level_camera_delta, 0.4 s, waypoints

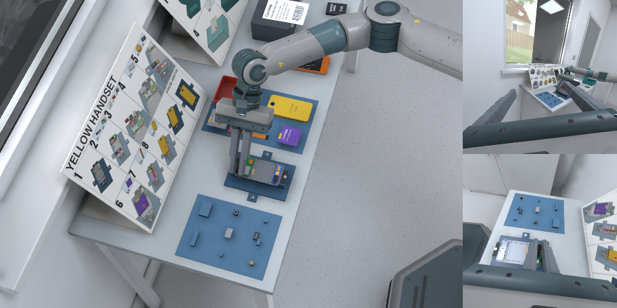R -114 1348 681, -19 79 -58, -95 0 32, 12. L -5 1119 87, -52 7 85, 81 -27 51, 128. Base. Camera 1407, -8 88 47, 100 10 0

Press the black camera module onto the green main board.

R500495500 L500501500 B500500500
